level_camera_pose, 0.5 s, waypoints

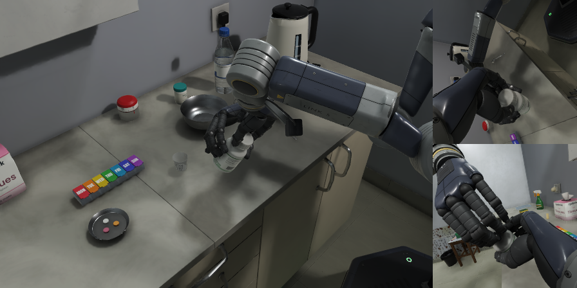R 30 549 630, 2 43 -90, -88 -43 -22, 42, tips 15 18 124, 22 74 125, 4 76 125, -12 76 122, -28 88 110. L 50 510 625, -42 90 14, -68 -21 -70, 35, tips 15 -23 124, 21 -73 125, 3 -73 125, -12 -67 122, -28 -68 109. Camera 1475, -1 64 76, 100 2 0
R507637407502543410412457478042t500500500i500500500m500500500r500500500l500500500 L512628406458590514432479430035t500500500i500500500m500500500r500500500l500500500

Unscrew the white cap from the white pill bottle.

R507637407492538408412455489027t504541485i499480495m500487496r500493498l500501500 L513628406458590514480506402020t505462484i499524493m501514495
